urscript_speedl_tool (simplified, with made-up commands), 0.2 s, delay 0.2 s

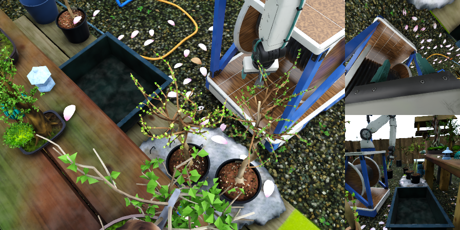R 251 939 711, 1 96 28, -100 1 -2, 70. Camera 1276, -5 86 50, 100 6 0

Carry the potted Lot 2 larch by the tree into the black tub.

speedl(in_tool([0.071, 0.044, 0.049, 0.17, 0.33, 0.59]), a=5)
rq_move(93)
